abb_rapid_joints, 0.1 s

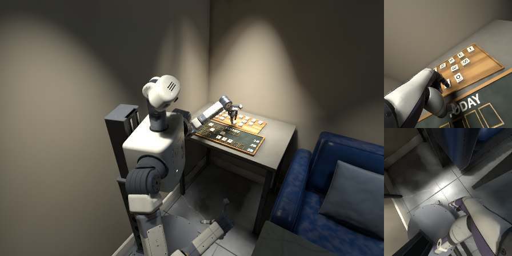R joints 15 29 -52 108 51 -83 53, 285 -30 632, -74 26 -62, 67 25 -70, 96, tips 15 -12 123, 21 106 124, 4 106 125, -13 107 122, -28 104 102. L joints -11 43 52 100 21 -88 36, 329 724 844, 9 0 -100, -31 -95 -3, 27, tips 15 -18 124, 16 -75 125, 6 -44 74, -10 -40 66, -21 -39 60. Torso joints 610. Base. Camera 371 -681 1672, -21 81 -54, 97 24 -2
T_ROB_R: MoveAbsJ [15.2,28.8,-52.2,107.9,50.7,-82.8,53.0], vmax, fine, tool0;
T_ROB_R: g_MoveTo 96.0;
T_ROB_R: Set_thumb [14.9,-12.0,123.1];
T_ROB_R: Set_index [21.1,105.6,124.2];
T_ROB_R: Set_middle [3.9,106.3,125.3];
T_ROB_R: Set_ring [-12.5,106.7,121.6];
T_ROB_R: Set_little [-28.2,104.4,102.2];
T_ROB_L: MoveAbsJ [-11.2,43.5,52.5,99.9,21.5,-88.5,35.6], vmax, fine, tool0;
T_ROB_L: g_MoveTo 26.9;
T_ROB_L: Set_thumb [14.9,-17.6,124.0];
T_ROB_L: Set_index [15.5,-75.3,125.3];
T_ROB_L: Set_middle [6.0,-43.7,74.2];
T_ROB_L: Set_ring [-10.0,-40.4,65.7];
T_ROB_L: Set_little [-21.5,-39.2,59.5];
Set_torso [609.6];
Set_base [0.0,0.0,0.0];

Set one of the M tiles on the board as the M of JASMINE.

T_ROB_R: MoveAbsJ [15.5,29.1,-51.9,109.4,51.2,-83.9,54.0], vmax, fine, tool0;
T_ROB_L: MoveAbsJ [-10.8,44.3,52.9,100.3,22.0,-89.9,35.5], vmax, fine, tool0;
T_ROB_L: g_MoveTo 27.0;
T_ROB_L: Set_thumb [15.0,-17.6,124.0];
T_ROB_L: Set_index [15.5,-75.4,125.4];
T_ROB_L: Set_middle [5.7,-43.9,73.5];
T_ROB_L: Set_ring [-10.0,-40.4,65.8];
T_ROB_L: Set_little [-20.6,-38.8,59.1];
Set_torso [590.7];
Set_base [0.1,0.0,0.0];
